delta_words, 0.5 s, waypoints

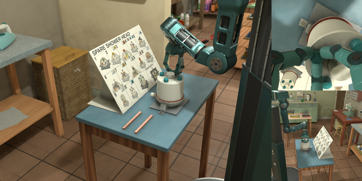R 173 605 1286, 0 100 0, -56 0 -83, 15, tips 0 -15 151, 13 7 151, -15 9 151. Base. Camera 766, -1 48 88, 100 2 0

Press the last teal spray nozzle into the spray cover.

R up 1 tipaway 0 open 2t500498500i501500500m499500500 B500500500
